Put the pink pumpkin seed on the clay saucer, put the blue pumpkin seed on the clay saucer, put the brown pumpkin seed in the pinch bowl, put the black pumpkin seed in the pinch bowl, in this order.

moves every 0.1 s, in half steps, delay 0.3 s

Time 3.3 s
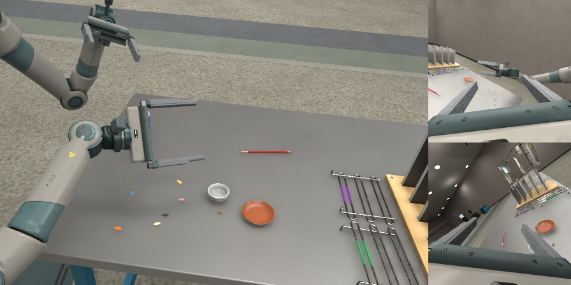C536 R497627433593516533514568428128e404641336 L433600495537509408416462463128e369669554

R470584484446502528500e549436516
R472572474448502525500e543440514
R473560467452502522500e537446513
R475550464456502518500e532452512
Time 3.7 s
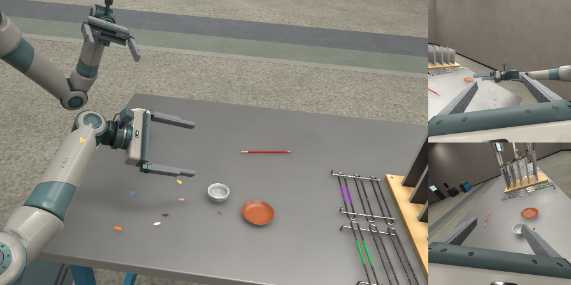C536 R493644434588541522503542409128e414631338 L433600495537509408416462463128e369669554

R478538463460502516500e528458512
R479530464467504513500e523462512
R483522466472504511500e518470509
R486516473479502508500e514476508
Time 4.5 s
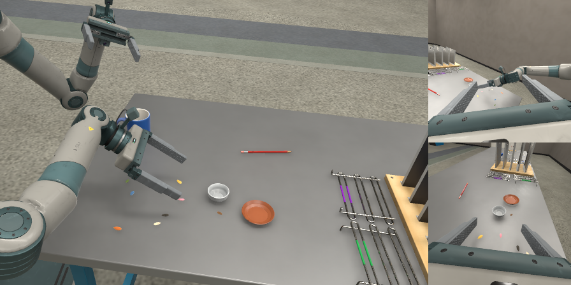C536 R487657424580560499497502400128e422618341 L433600495537509407416462463128e369669554

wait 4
R497496498
hold
hold
hold
R497512498500500500460
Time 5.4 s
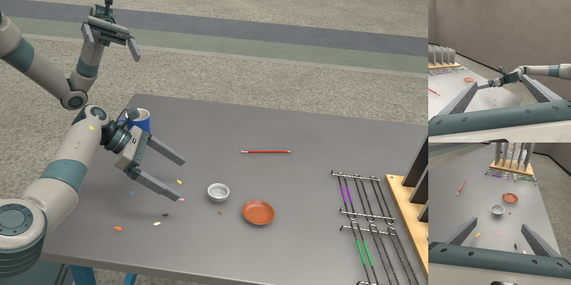C536 R486657423580560497497500400128e422617341 L433600495537509407416462463128e369669554

R493526496500500500460
R493546496500500500460
R496552495501500498460
R500546496501500498460
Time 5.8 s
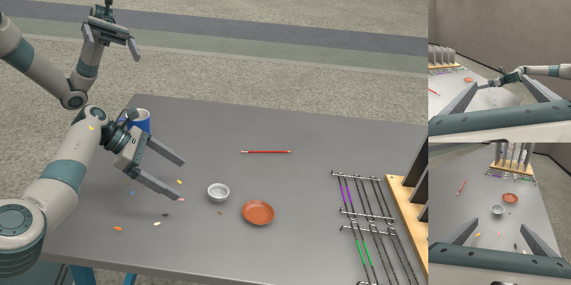C536 R486659423580560497497500400091e422618341 L433600495537509407416462463128e369669554

R505532496501500498475
R504516498500500500500
hold
hold
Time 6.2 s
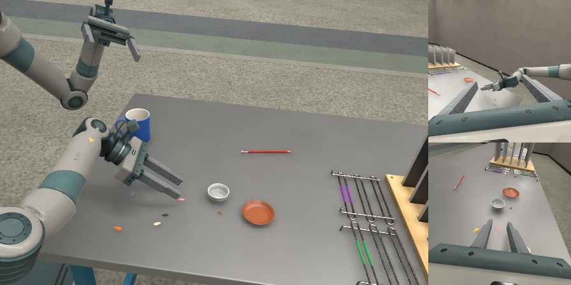C536 R486667422580560498497500400028e419623340 L433600495537509408416462463128e369669554

hold
R498498499500500500497
R500502500500500500496
R501504498
R501508498500498500497
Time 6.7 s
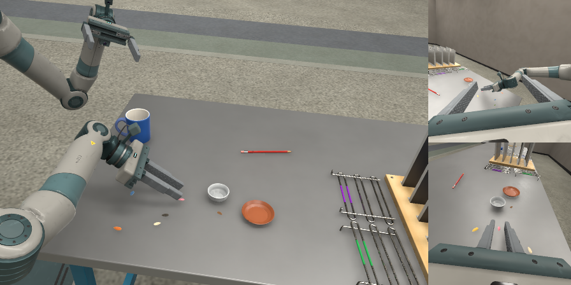C536 R486668422580560497497500400025e419623340 L433600495537509408416462463128e369669554

R501508498
R501508498500498500497
R504508498
R504508498500498500497
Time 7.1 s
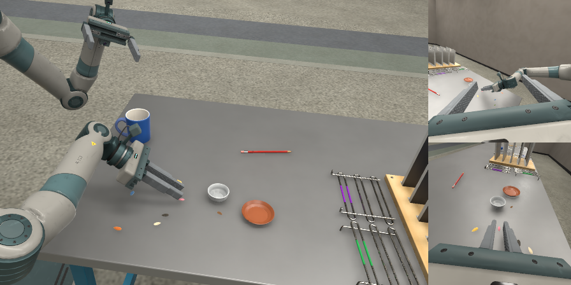C536 R487669422580560498497500400021e419623340 L433600495537509407416462463128e369669554

R503508499
R501508498
R501508498
R504506498
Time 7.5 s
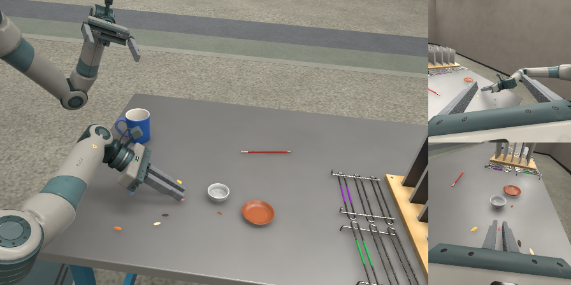C536 R488670422580560498498500400015e419624340 L433600495537509407416462463128e369669554

R504506498
R503506499
R503506499
R503506499
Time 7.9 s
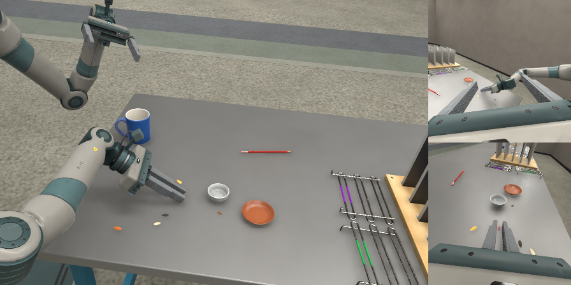C536 R488672422580560499498500400015e418624340 L433600495537509407416462463128e369669554

R498498499
hold
hold
hold
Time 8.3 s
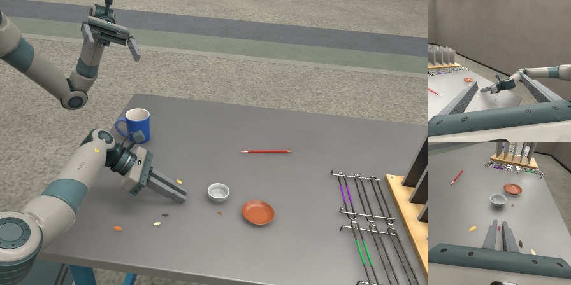C536 R489673422580560499498500400015e418624340 L433600495537509407416462463128e369669554

hold
hold
R498498499500500500497
R498498499500500500496
hold
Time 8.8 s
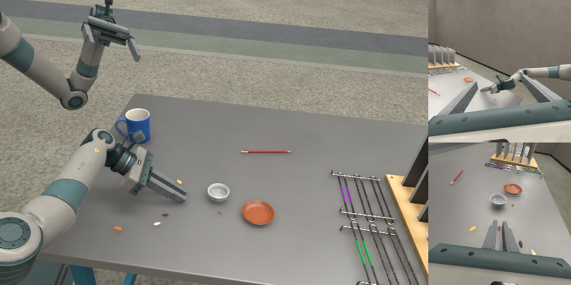C536 R489673422580560499499500400015e418624340 L433600495537509407416462463128e369669554

R498500499501502498497
hold
R498500499500500500500
hold
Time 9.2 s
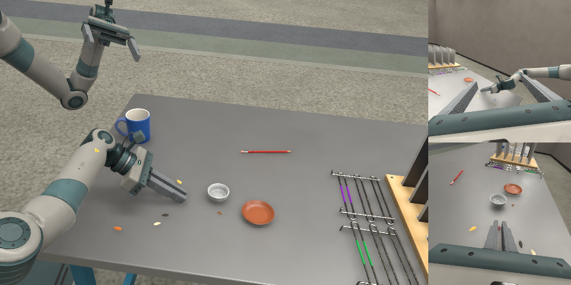C536 R489673422580560499498500400008e418624340 L433600495537509407416462463128e369669554

hold
R498500499500500500496
R498500499500500500497
hold
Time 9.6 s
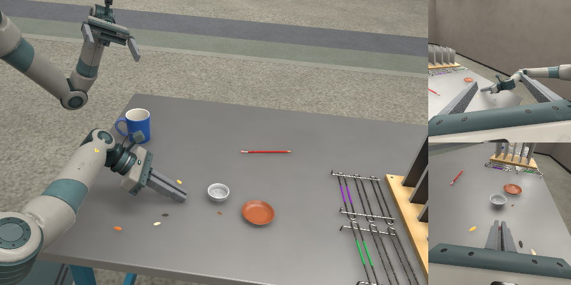C536 R489673422580560498498500400008e418625340 L433600495537509407416462463128e369669554

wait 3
R501486498
R507472497500498500500
R533452492501496498500
R561446483500494500500
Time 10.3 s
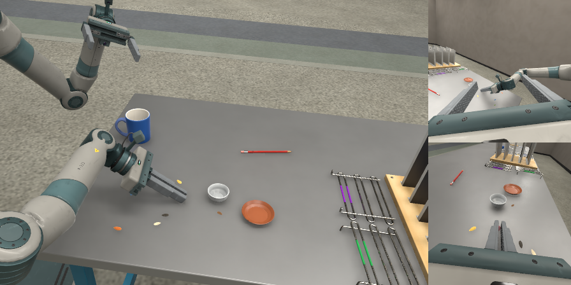C536 R489673422580560498498500400007e418624340 L433600495537509407416462463128e369669554

R594452475500492500500
R615466469500490500500
R626480466501490498500
R629488464501490498500
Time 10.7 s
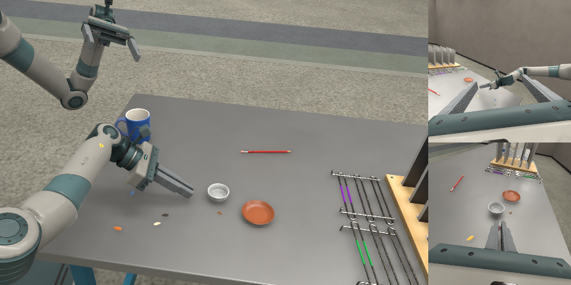C536 R498665420580560501501500400007e420618338 L433600495537509407416462463128e369669554

R628494465501490498500
R623498467501490498500
R604502474501490498500
R580506480
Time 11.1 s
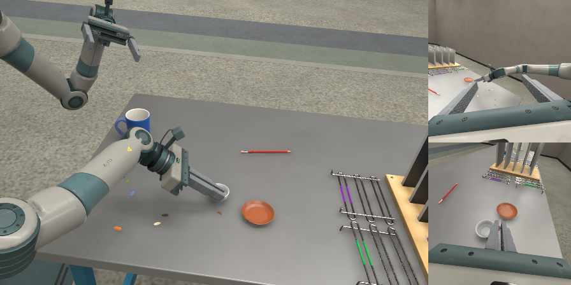C536 R520663414580560505507500400007e422612338 L433600495537509408416462462128e369669554

R552508487
R530510493
R513508498
hold
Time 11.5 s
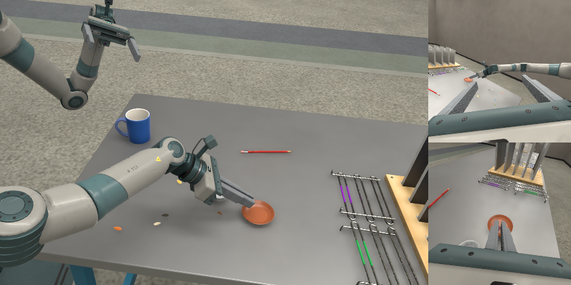C536 R536664410580560509511500401007e425610342 L433600495537509408416462463128e369669554

hold
R498498499
hold
hold
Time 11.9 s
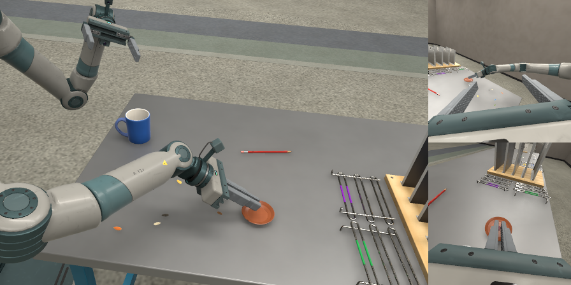C536 R537665410580559509511500401007e426610343 L433600495537509408416462463128e369669554

R506506501
R513516501
R521526503
R522528502
R520522502
R513514501
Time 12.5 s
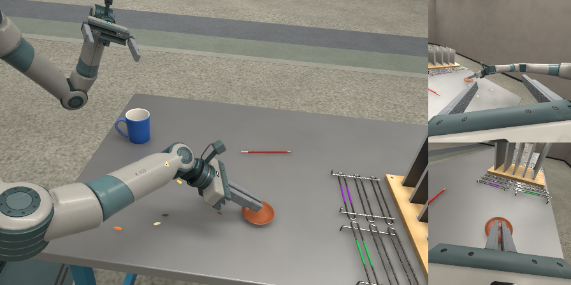C536 R540667410580559509511500401007e426611345 L433600495537509408416462463128e369669554

R507508500
R503504499501500498505
hold
hold
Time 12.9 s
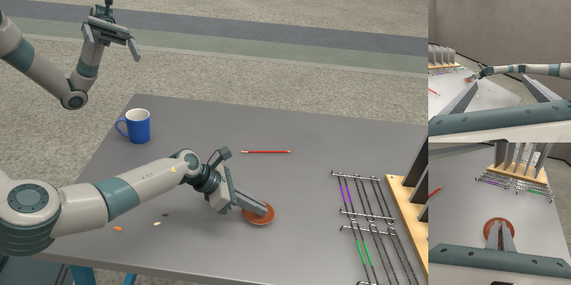C536 R543671411580559509511500401007e427613348 L433600495537509407416462463128e369669554

hold
R496486500
R491474499498498499500
R474460501498490499500
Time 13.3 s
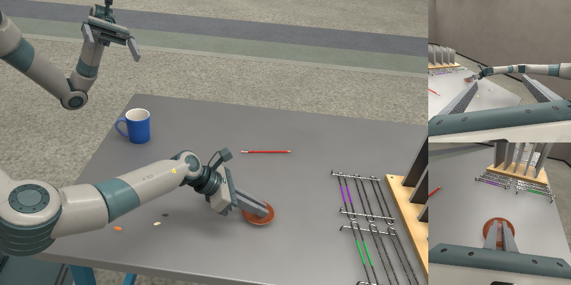C536 R543671411580559509511500401012e427613348 L433600495537509407416462463128e369669554

R453458504499482497516
R427462505500472496500
R408474510502464492500
R395484511503458490500
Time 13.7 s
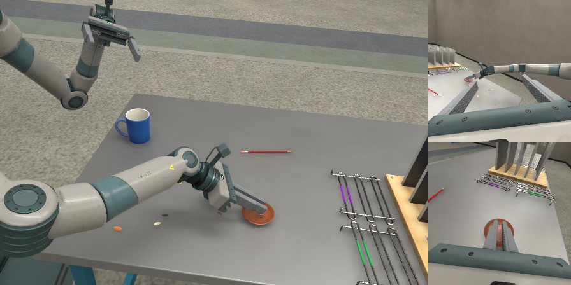C536 R541667411580559511514500401013e427612346 L433600495537509407416462463128e369669554

R391490514506456487500
R390492513508456486500
R390496513508456486500
R387498513508454491500
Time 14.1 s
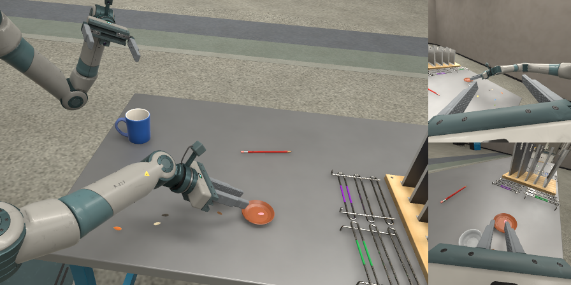C536 R524663413579554531537499407028e417610328 L433600495537509407416462463128e369669554

R386496515507454492500
R386498515505454496500
R386500515501454498500
R387500516499452502500
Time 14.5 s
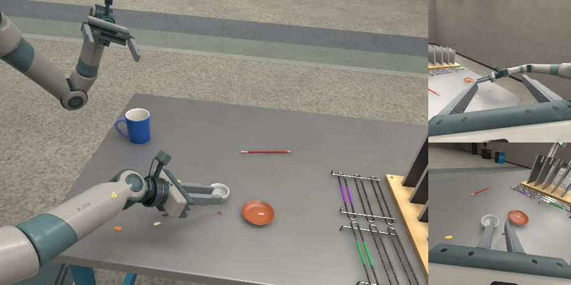C536 R505662415571547552559500419028e407609315 L433600495537509407416462463128e369669554

R387500516494452506500
R387500516490454508500
R390502513488456509500
R390504513486456508500
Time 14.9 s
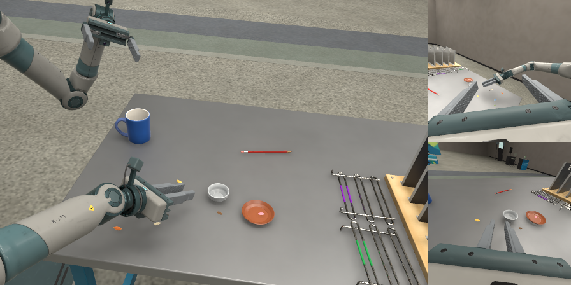C536 R486662418555547569578499438028e403599308 L433600495537509407416462463128e369669554

R391506514486456508500
R393510515487456506500
R399516516490458505500
R419524519493466503500
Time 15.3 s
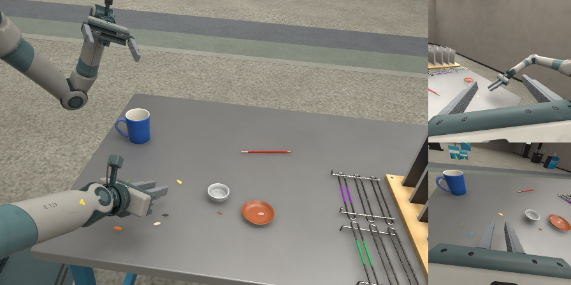C536 R468663421535554577591499459028e407579309 L433600495537509407416462463128e369669554

R440530522496476502500
R465528519
R485522514
R495512509
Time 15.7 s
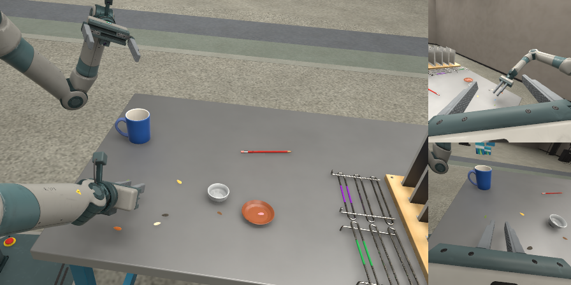C536 R454666424518558580598499479028e411571314 L433600495537509407416462463128e369669554

hold
hold
hold
R498498499500500500497
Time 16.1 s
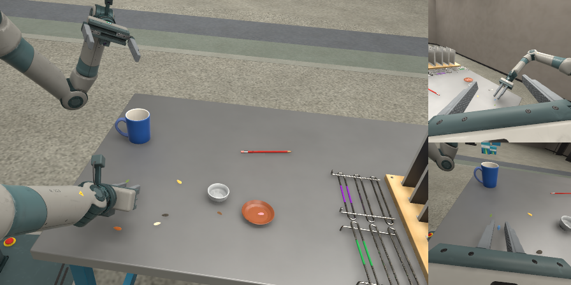C536 R452670426516558580598500481028e413574316 L433600495537509408416462463128e369669554

R499502502500502500496
R499504506500504500500
R499508509500506500497
R499508509500506500500
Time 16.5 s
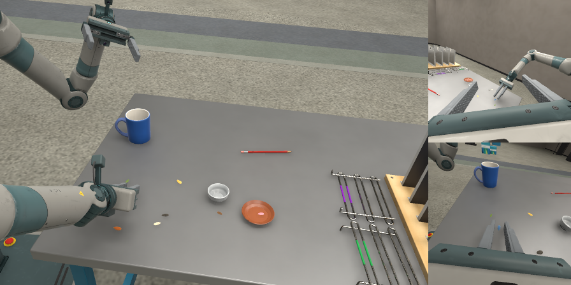C536 R452670426516558580598500481024e413574316 L433600495537509408416462463128e369669554

R500508507500506500497
R499506506
R500506504500502500497
R498506503
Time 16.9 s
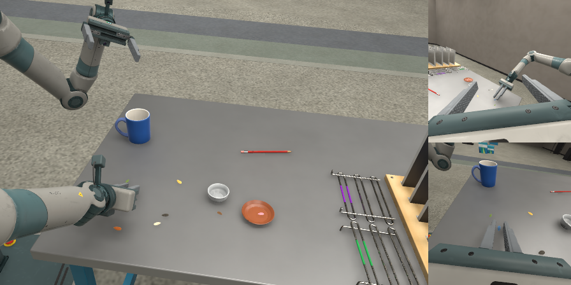C536 R452671428518558579597500478018e412577315 L433600495537509408416462463128e369669554

R499506502
R499506502
R498498499
hold
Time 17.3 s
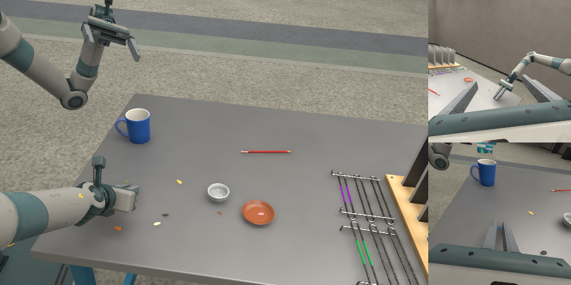C536 R452673428519558579597500477015e412579315 L433600495537509408416462463128e369669554

hold
hold
hold
hold
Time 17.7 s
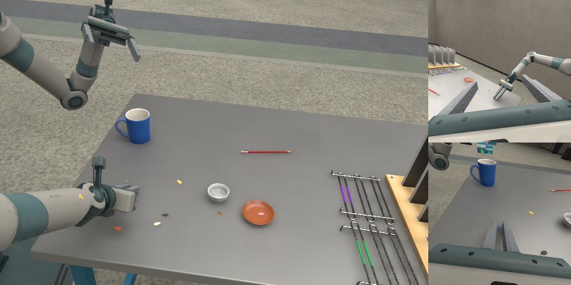C536 R452673428519558579597500477015e412579315 L433600495537509408416462463128e369669554

R497498501500500500497
hold
R497500501500500500497
hold
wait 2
